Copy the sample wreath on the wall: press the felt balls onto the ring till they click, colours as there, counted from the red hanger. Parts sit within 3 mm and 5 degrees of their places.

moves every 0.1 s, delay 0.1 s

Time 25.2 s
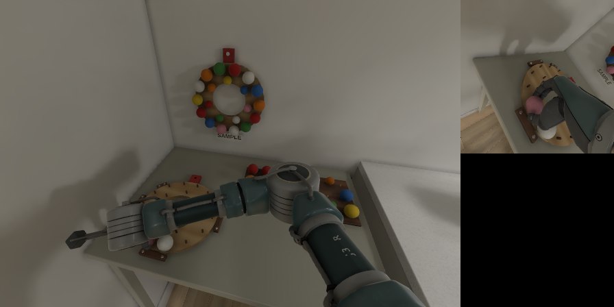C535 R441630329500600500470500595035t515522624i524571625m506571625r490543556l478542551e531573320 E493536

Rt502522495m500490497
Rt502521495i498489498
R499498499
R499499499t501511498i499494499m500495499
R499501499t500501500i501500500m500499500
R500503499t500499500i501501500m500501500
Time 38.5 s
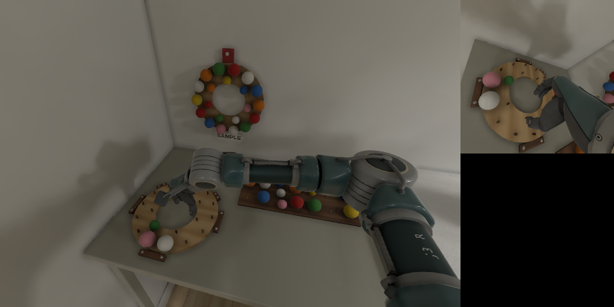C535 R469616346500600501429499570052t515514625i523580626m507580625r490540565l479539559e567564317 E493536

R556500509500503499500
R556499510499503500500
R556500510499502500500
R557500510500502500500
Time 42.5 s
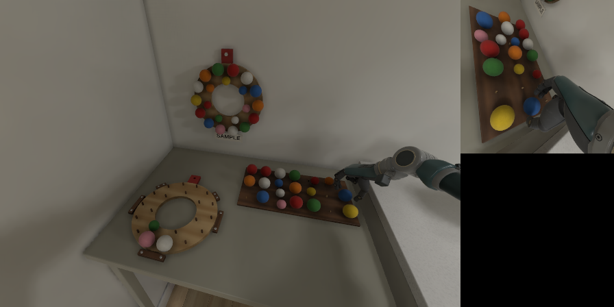C535 R601630372500600500446500584052t515513625i523580626m507580625r490540566l479539559e617565272 E493536

R498503499t500505500i500495500m500495500
Rt500505500i500495500m500495500
Rt500505500i500494500m500495500
R499499499t500504500m500496500
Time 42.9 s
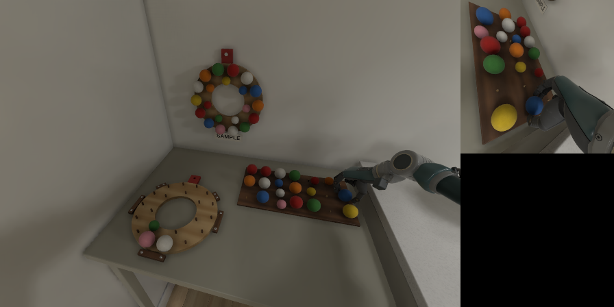C535 R601632372500600500446500584044t515517625i523576626m507576625r490540566l479539559e616566272 E493536

Rt500501500m500499500
R499498499t501507499i500496499m500497499r500500499l500500499
R499492498t501514497i500493498m500494498r500500497l500500497
R498483498t501517496i499492498m499492497
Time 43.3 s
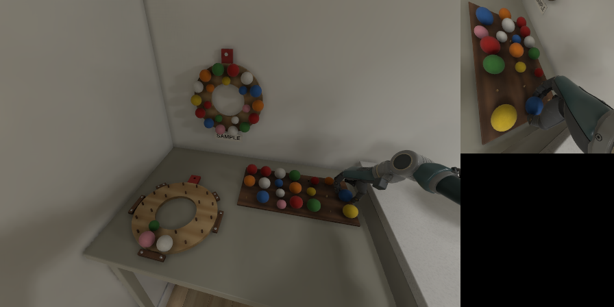C535 R601632372500600500446500584039t515519625i524573626m507573625r490540566l479539559e616566272 E493536

R493471497500501500500i499492498r500500497l501501497
R487464496t501517496i499490498m500491498r500500497e503489496
R476468494500502500500l501501498
R465478492500503500500r500500497l500500498
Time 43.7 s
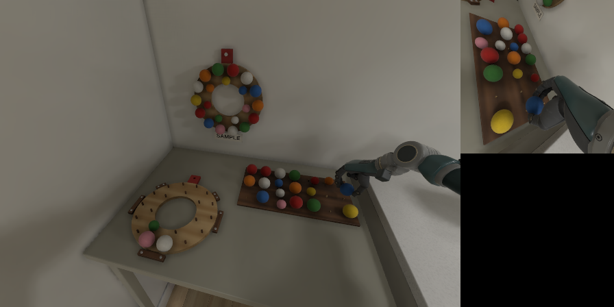C535 R598622371500600500446500584036t515521624i524572625m506572625r490540562l479540555e617563270 E493536

R453489490499504500500
R446494489500504500500r500501497l500500498
R442498488500504501500
R441499488500504501500t501516497m500492498l500501498
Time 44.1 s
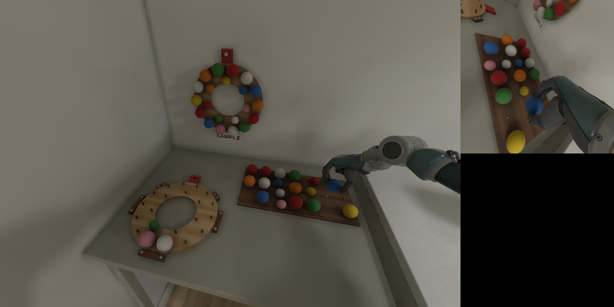C535 R582616368501600500451500587036t515521624i524572625m507572625r490540559l479540553e618562269 E493536

R441499488500504501500t501515497i499491499r500501499
R441499488500504500500i499492499m500493498l500501499e493497517
R441500488499504500500t501514497r499501499
R442499488500504500500t501511498i498494498m499495498r499501499
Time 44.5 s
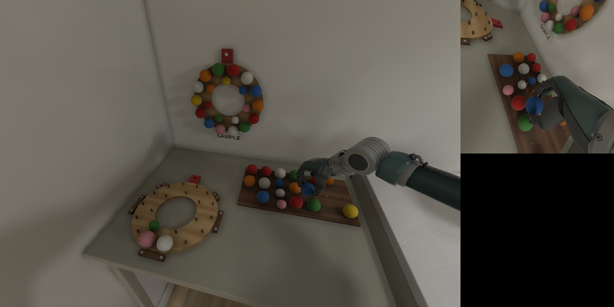C535 R559616363500600500456500590036t515521624i524572626m507572625r490542557l478541551e616562273 E493536

R442500488500504500500t501509499i499495499m499496499
R442499487500504500500t501508499
R441500488500504500500t501511498i499494499m500495499r500501500
R442500488500504500500t501513498i499493499e474500534
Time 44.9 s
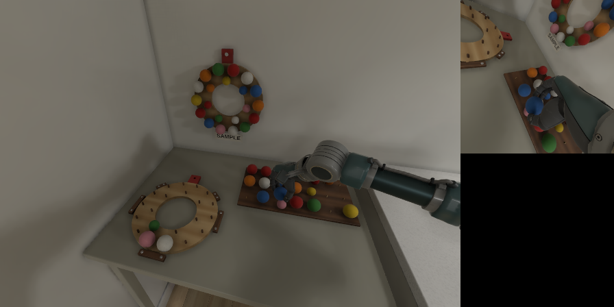C535 R536616359500600500461500592037t515520624i524572626m506572625r490542556l478541551e610562284 E493536

R442500488500504500500
R442499488500504500500t501512498i499494499
R441499487500504500500t501510498
R442499488500504500500t501508499i499495499m501496499
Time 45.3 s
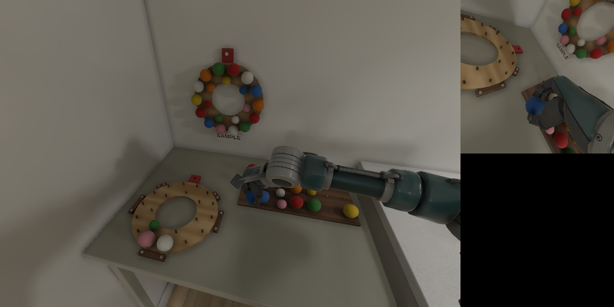C535 R513616354500600500466500594036t515521625i524572626m506572625r490543556l478541551e598562298 E493536

R442500488500504500500t501507499m501497499e455501532
R442500488500504500500i500496499r500500501l500500501e450500530
R442499488500503500500t500507499e449501526
R442499488500503500500r500499501e445502523
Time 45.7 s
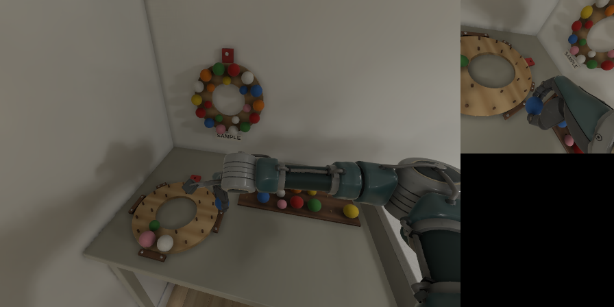C535 R490616349500600500471500596037t515520625i524572626m507572625r490543556l478542551e580563311 E493536

R442500488500504500500t500509498i499495499m500496499l501500500e445503519
R442500487501504500500t501511498r500500499e443504515
R442499488501504501500i499494499m500495499e442501511
R442500487500504500500t501514497i499493498m499494498l500500499
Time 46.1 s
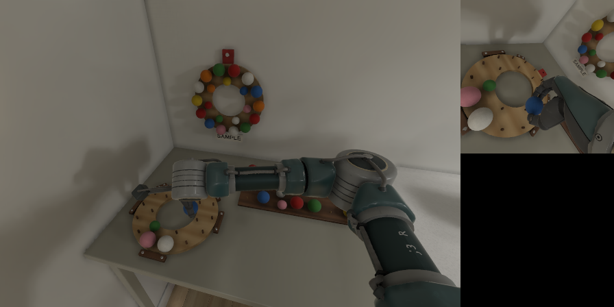C535 R467617345500600500476500597037t515520624i524572625m507572625r490542557l478542552e557565319 E493536

R443500488500504500500i499492499
R443499488500504500500
R449502489501504500500t501515497m500493498r500501499
R457504491501504500500t501514497e455500493
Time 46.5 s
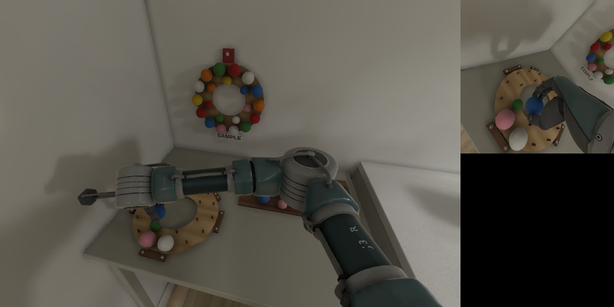C535 R444616340500600500482500598036t515521624i524572626m506572625r490543556l478542551e533565321 E493536

R469507493t501512498m500494499
R480508495500502501500t501510498i499494498m500495498
R490507497t500509499m500496499
Rt500508499i499495499
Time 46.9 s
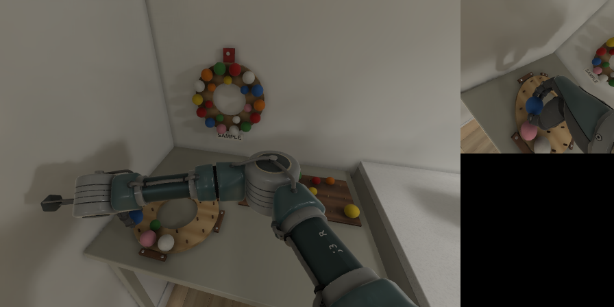C535 R431618337500600500486500599036t515521624i524572626m506572625r490543556l478542551e519566318 E493536

Rt501512498i499494499
Rt501517496i499492498m500494498
Rt501516497i499492499
Rm500493498
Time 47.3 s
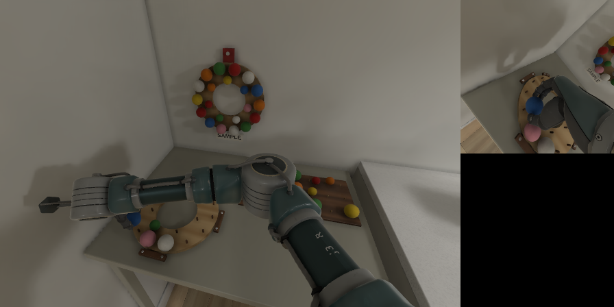C535 R430619337500600500486500599036t515521624i524572625m506572625r490543556l478542551e518566318 E493536

hold
R501500500t501514497
Rt501511498i499493499m501495499
Rt501509499i499494499m501496499
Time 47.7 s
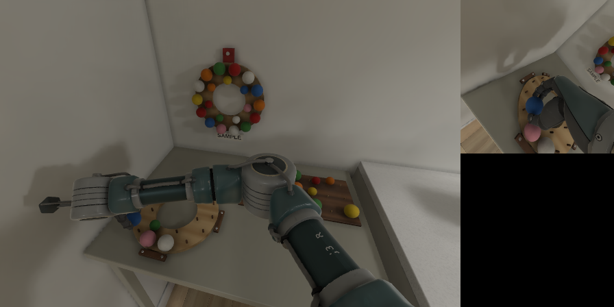C535 R430619337500600500486500599036t515521624i524572626m506572625r490543556l478542551e518566318 E493536

Rt501508499i499495499
Rt500507499m500497499r500499501l501500501
Rt500506499i499496499r500499502l501500502
R500504499t500505499i499497499m500498499r500499503l501499503
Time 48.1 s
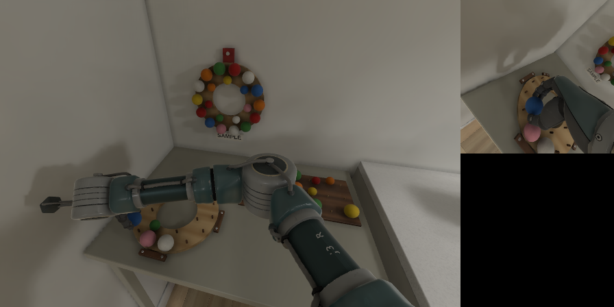C535 R430619337500600500486500599037t515520625i524572626m507572625r490543556l478542551e518566318 E493536

R500512499t501506499
R500518499t501510498i499495499m500496499
R500518499t501515497i499493499m500494499
R500514498t502522495i499489498m500491498r500500498l500501499e498517497
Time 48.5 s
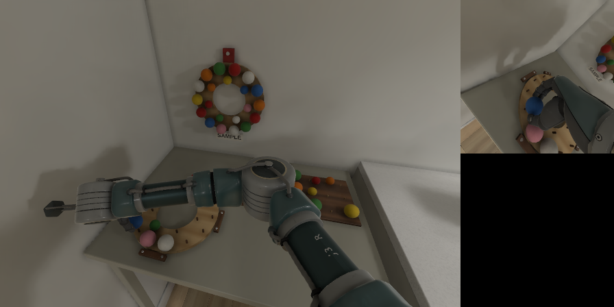C535 R430623337500600500486500599037t515520624i523572625m507572625r490542559l479541554e518569317 E493536

R500513498m500490497r500501498l500501498e499518497
R500512499t503532490i498483496m499485495e499516497
R500512500t505543482i497476492m499478491
R500511499r500500499
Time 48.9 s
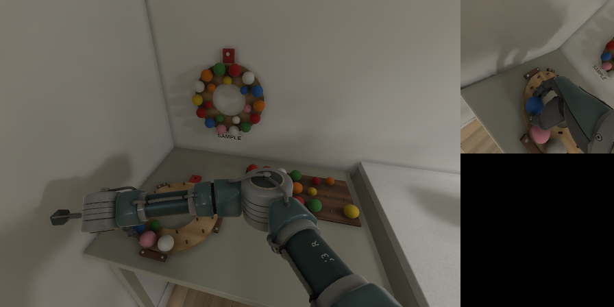C535 R430629337500600500486500599035t515522624i524571626m507571625r490543557l478541552e518575316 E493536

R501512499l500500499
R500514499t504540485i497479494m499481493
Rt503536487i498481495m499483494
R500510499t503532490i498483496m499485495r499501499
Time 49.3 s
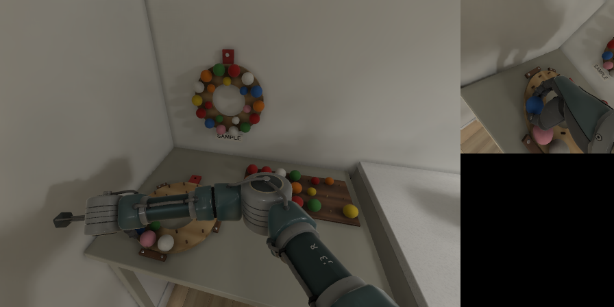C535 R429631338499600501486499599034t515522624i524571625m506571625r490543557l478541551e517577317 E493536

R501504499t503528492i498485496m500487496
R501500499t502525493i498487497m500488497
R501497499500501499500t502523494i498488497m500489497
R501496499t502522494i498489497m500490497
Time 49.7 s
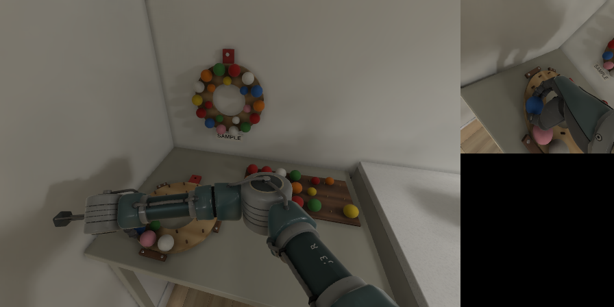C535 R430631338499600500486500599035t515521624i524571626m506571625r490543556l478542551e518577316 E493536

Rt502522495
Rt502524494i498488497m500489496
R500497498t502528492i498485497m500487496
Rt503530491i498485496m500486495
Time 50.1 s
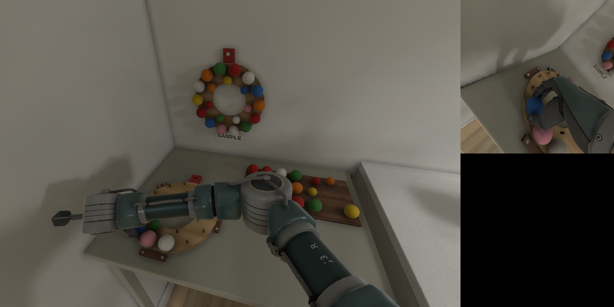C535 R430630337500600500487500599035t515521624i524571625m506571625r490543556l478542551e518577316 E493536

hold
R500499499t503527492i498486496m500487495
R500500499t501512498i499494499m500494499
R500502499t500499500i500501500m500501500
R500502499i500501500
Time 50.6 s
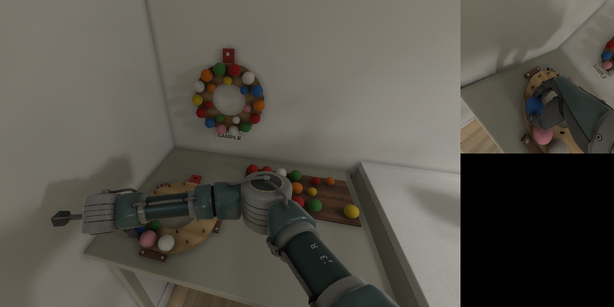C535 R430630337500600500487500599036t515521624i524571626m506571626r490543556l478542551e518576316 E493536

R500501499t500499500i500502500m500502500
Rt500499500i500502500m500502500
R500500499t500497500i500504500m500504500
R500495499t500493500i500508500m500507500r500498503l500499504
R500487499t501500500i500501500m500501500r500499503l500499503
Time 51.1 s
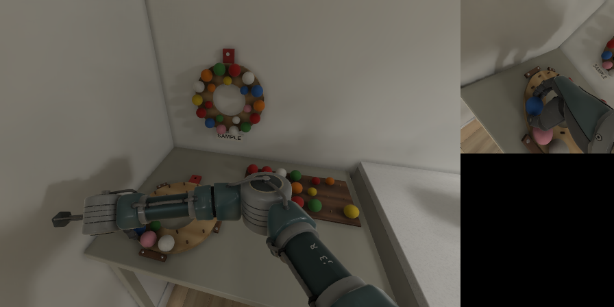C535 R430630337500600500487500599044t514517625i524576626m506576626r490543556l478541551e518577316 E493536

R504477500t501503500m500498500r500498506l501498506e504486504
R509469502i499496500r500499503l501500503e510480506
R519470506500501500500t500502500r500500502l500500503e518484507
R529478509500502500500r500500502l500500502e527490507
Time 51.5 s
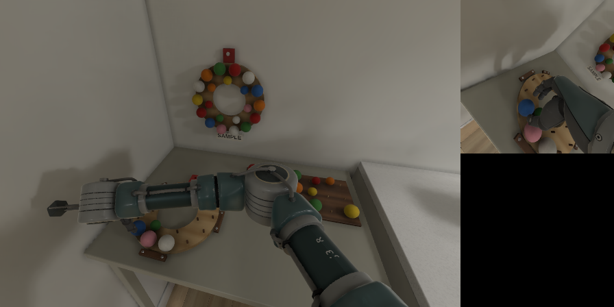C535 R432621338500600500487500599042t515518625i524575626m506575626r490541562l478540557e520572317 E493536

R541488513e537496507
R550493516500502500500r500500502e547498506
R554497517500503500500r500500502l501500501e551498504
R555499518500503500500
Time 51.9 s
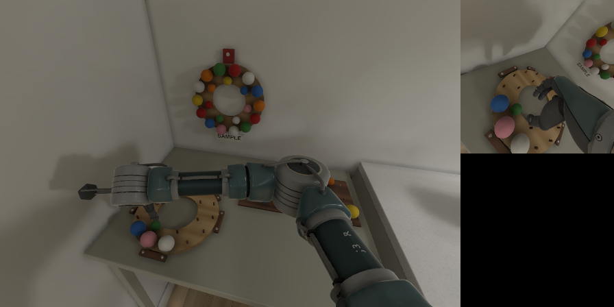C535 R449616344499600500490500600042t515518625i523575626m506575626r490541564l478540559e534569320 E493536

R554500518500503499500
R554499518r500499501
R553499517500502500500e549498491
R554500517500503500500e549497488
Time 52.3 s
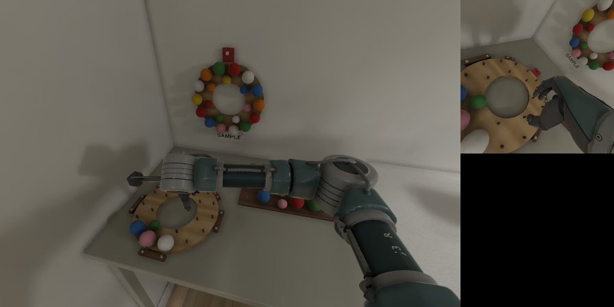C535 R471615352500600501493499600042t515518625i523575626m506575626r490540566l479540559e554568319 E493536

R554500517500503499500e546497486
R554500518499503499500e544497484
R553500518
R553499518500503500500
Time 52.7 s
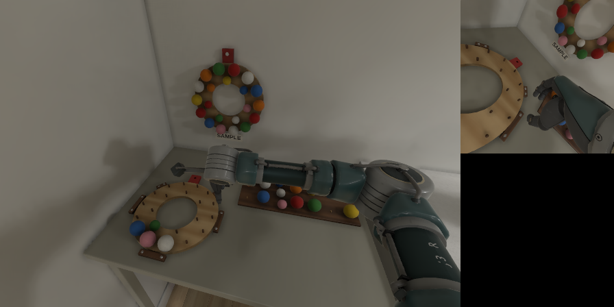C535 R493616359500600500498500600042t515518625i523575626m506575626r490540566l479540559e573568314 E493536

R554500517
R554499518501503500500e535496478
R554499518500503500500
R553498518500503500500
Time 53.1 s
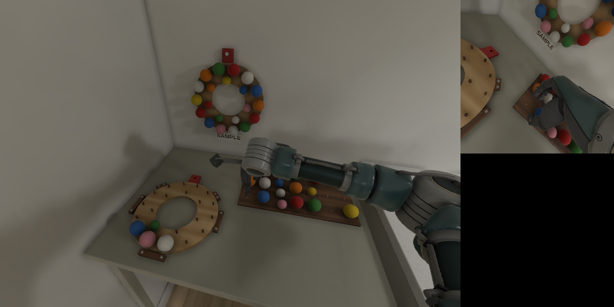C535 R515616367500600500501500600042t515518625i523575626m506575626r490540566l479540559e588567306 E493536

R554499517500503500500
R554500517
R554500517501502500500e520495481
R554499518501503500500
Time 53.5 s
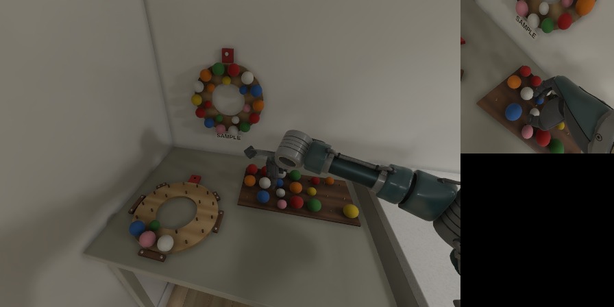C535 R536616375500600500504500600042t515518625i523575626m506575626r490540566l479540559e599566297 E493536

R554498518500503500500
R553498517500503500500
R553499517
R554499517501503499500
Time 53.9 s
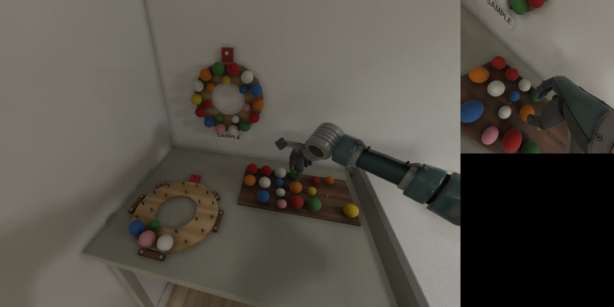C535 R558615383499600500508500600042t515518625i523575626m506575626r490540566l479540559e605564290 E493536

R550501516501503499500
R542504514500503500500e501498499
R531510510500502500500
R522514507
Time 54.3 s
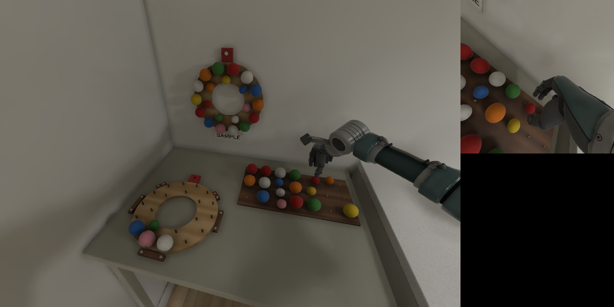C535 R577617390500600499512501599042t515518625i523575626m506575626r490540566l479540559e607565288 E493536

R512513503501501499500
hold
R499500499
hold
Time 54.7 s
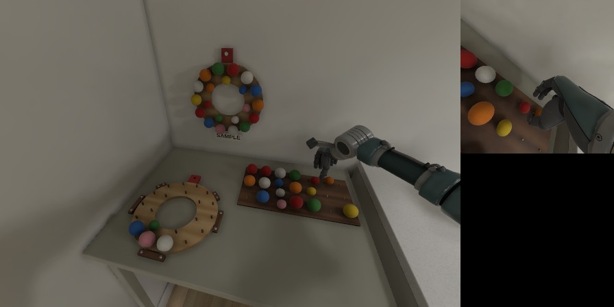C535 R582621391500600500513500599042t515518625i523575626m506575626r490540566l479540559e607566288 E493536

hold
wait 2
R498499498
hold
R498499498
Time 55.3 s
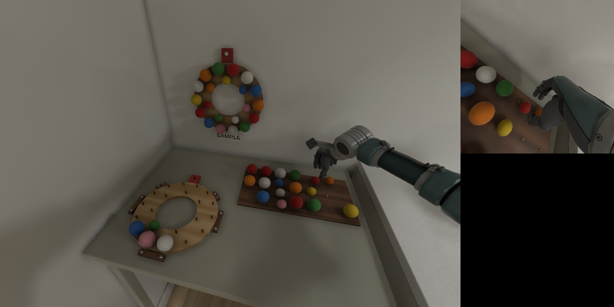C535 R582621391500600500513500599042t515518625i523575626m506575626r490540566l479540559e607566288 E493536

hold
hold
R498512500
R497525502
R497529502
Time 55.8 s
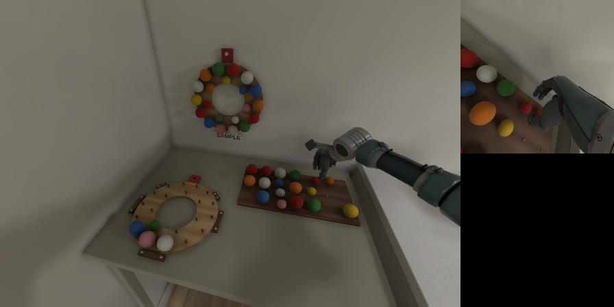C535 R581624391500600500513500599042t515518625i523575626m506575626r490540566l479540559e607566288 E493536

R499521501
R500512498
R499507498t500503500i500496500m501497500
Rt500505500i500494500m501495500
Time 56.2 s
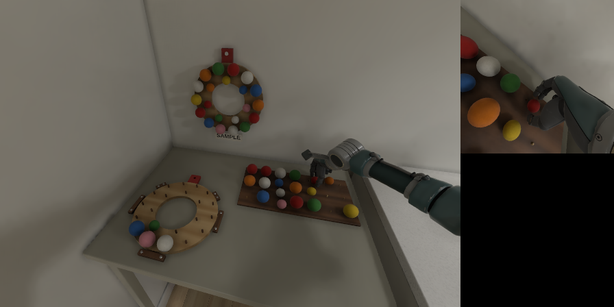C535 R581633392500600500513500599042t515518625i523575626m506575626r490540566l479540559e605570289 E493536

R499501499t500505500i500493500m500494500
Rt500505500i500495500m500494500
Rt500505500
Rt500504499i500496499m500498499
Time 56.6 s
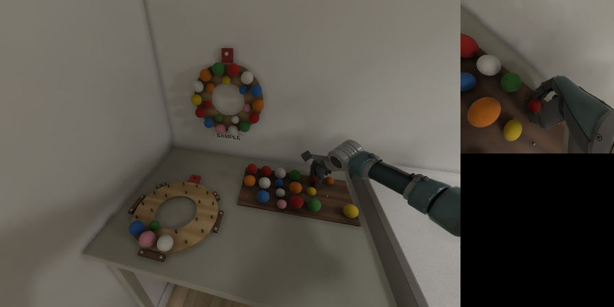C535 R581633392500600500513500599029t515524625i523567626m506568626r490540566l479540559e605570289 E493536

R499498499t500510497i500493498m500495498r500500498l500500498
R499492499t501516496i499491497m499493497r500500497
R498483499t501514497r500500497l501500497
R493468497t501510498i499494499m500495499r500500497
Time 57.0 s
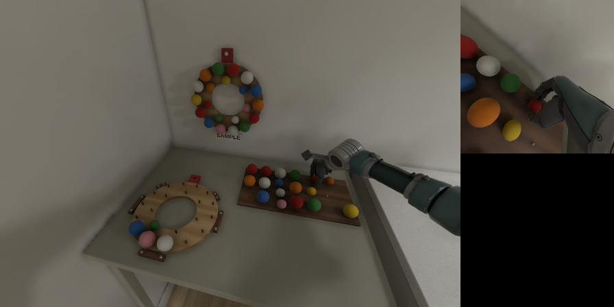C535 R581632392500600500513500599025t515526624i524565625m506566625r490540564l478540557e605570289 E493536

R487457495500499500500r500500497l501501498
R476462493500498500500r500500497l500500498
R465476491499496500500r500500497l500500498e497490505
R452489489499495500500
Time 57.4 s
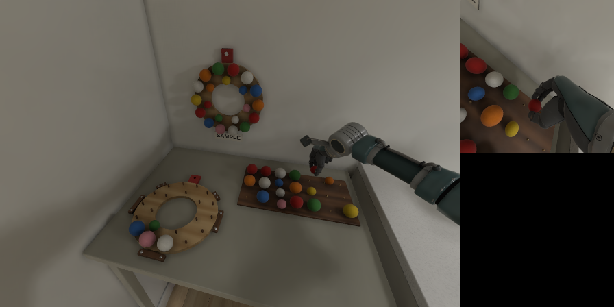C535 R575618390500600500511500599026t515526624i524565626m506567625r490540560l479540555e606566289 E493536

R445494487500495500500t501507498i499496498m500497498r500501497l500501498
R442498486500495500500i499496499r500501498l500501498
R442499485500496500500m500497499
R442500486500496500500t502512498i499494499m500495499r500502499l500501499
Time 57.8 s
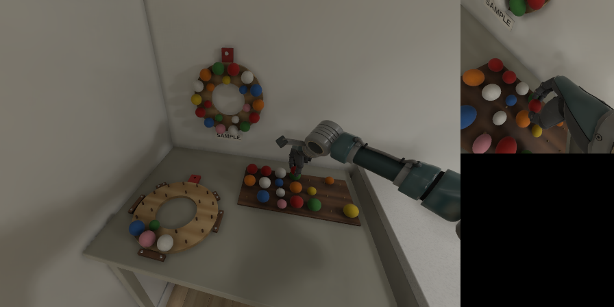C535 R554615385500600500504500600026t515525624i524566625m506567625r490541557l478541552e604565292 E493536

R442500486500495500500t502511498e482500518
R442500486499495500500
R442499486499495500500
R441500485500495500500t501510498m500496498
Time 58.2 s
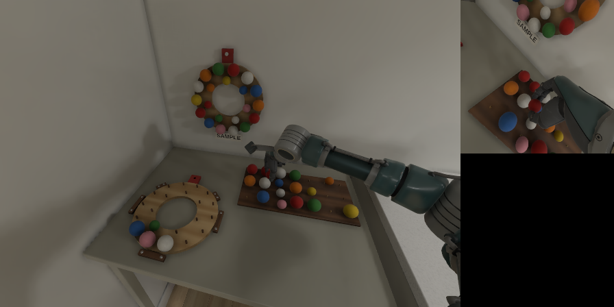C535 R531616380500600500498500600026t516526624i524566626m507566625r490542556l478542551e597565299 E493536

R442499486500496500500t501509498r500501499
R442500485500496500500i499495498e469501521
R442500486500495500500e466499521
R442500486500495500500t501510498i499494499
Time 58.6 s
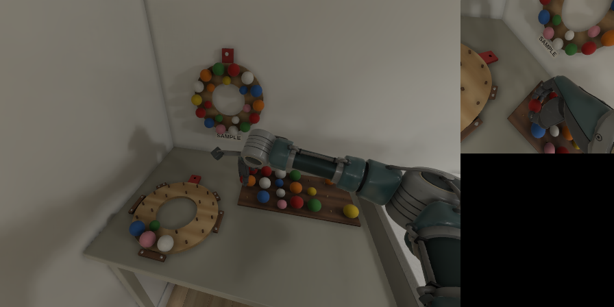C535 R508616374500600500492500600026t516525624i523566625m507566625r490543556l478542551e585567308 E493536

R442499486500495500500t501511498i499494499
R442499486500496500500
R442499486500496500500e458502515
R442499486500496500500e457500513
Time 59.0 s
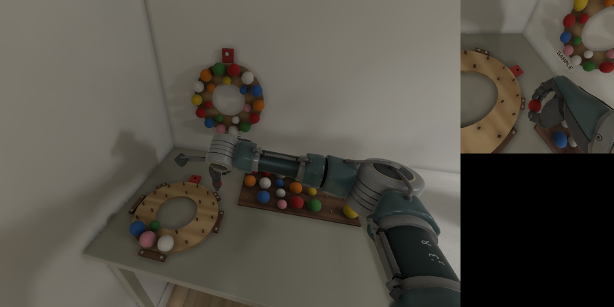C535 R485616369500600500486501599026t516526624i523566626m507566625r490543556l478542551e570568315 E493536

R442499486501495500500t500509498e455499511
R442500486501495500500i500495498m500497499e452499509
R442500486501495500500t500508498
R442500485500496501500t501508498
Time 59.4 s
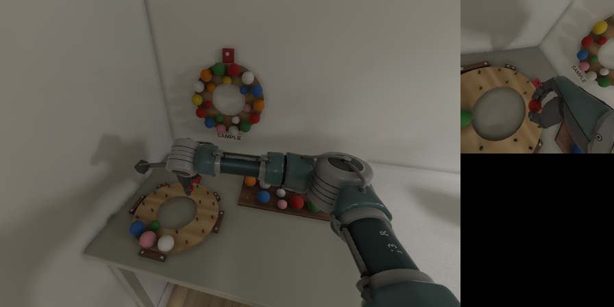C535 R462616363501600500479500598026t515526624i524565625m507567625r490543556l478542551e552567320 E493536

R443500485500496501500t501510498i499494499
R449502487500495500500t501511497m499496499
R457506489501495500500t501512497i499493499m499495499e463502496
R469512492501496500500e472503496
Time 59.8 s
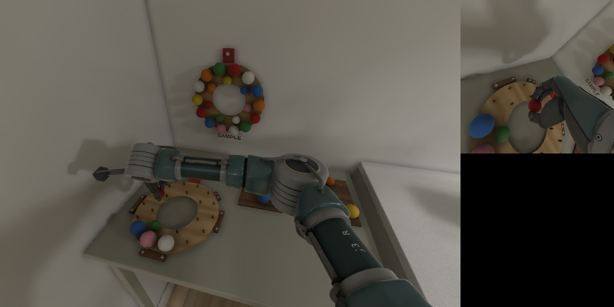C535 R441617358500600500473500596025t515526624i524566626m506567625r490543556l478542551e533568320 E493536

R480514494t502512497i498492498m500494498
R490510497500499500500t502510498i498493498
Rm500495499
Rt501509498m500496499
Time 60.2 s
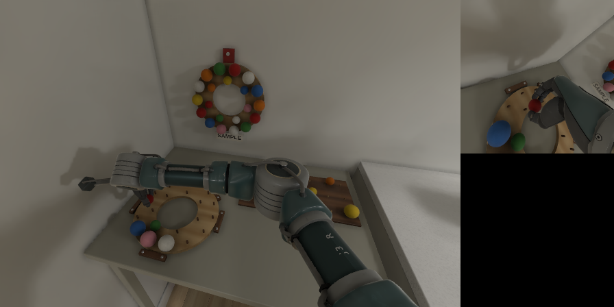C535 R433621356501600500470500595025t516526624i523565626m506566625r490543556l478542551e524570319 E493536

Ri499494498m500497499
R500500499t500509498
Ri500495499
R500500499
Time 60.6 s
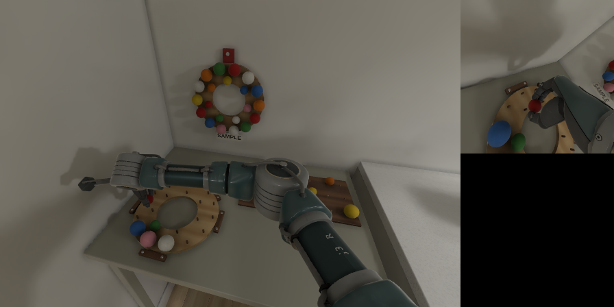C535 R433621356500600500470500595026t515525624i523565625m506566625r490543556l478542551e524570319 E493536

R501500499t501510498i499494499m500496499
hold
R500500499t501509498i499494498
Rt501508498m500497499
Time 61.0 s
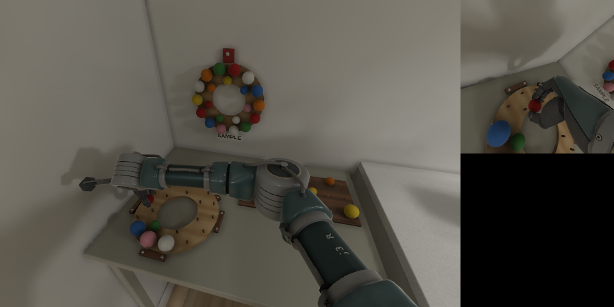C535 R434621357500600500470500595026t515526624i524565626m506566625r490543556l478542551e524570319 E493536

Rt501507499i499495499
Rr499500501
R500504499t501510498i499494499r499500500
R501512499t501509498i499495498
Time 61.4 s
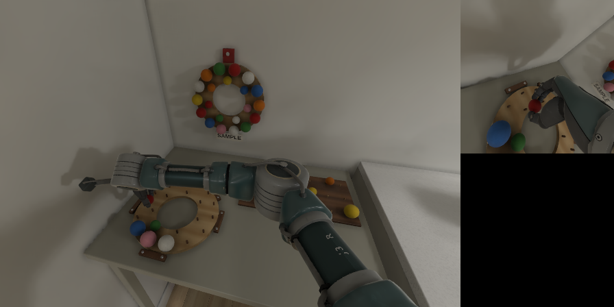C535 R433621357500600500470500595026t515525624i523565626m506566625r490543556l478542551e524570319 E493536

R501518499t501508498
R501518499t501506499i499496499m500498500r500500501
R500515499t501507498m500498499l501500501
R500513499t501511498i499494499m500496499
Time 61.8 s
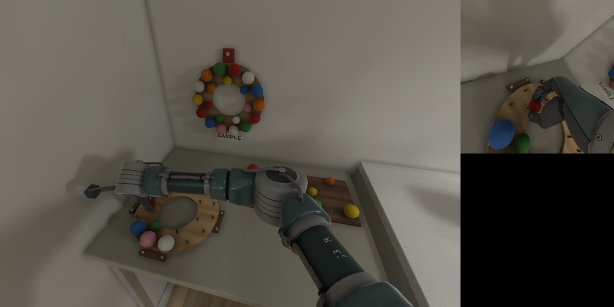C535 R434628356500600500470500595026t515525624i523566626m506567626r490543557l478542551e524573318 E493536

R500512499t502519495i499489497m500492497
R500512499t503529490i498484494m500487494
R500511499t503531489i498482494m500485494
R500511499t503533487i497482494r500500499l500500499
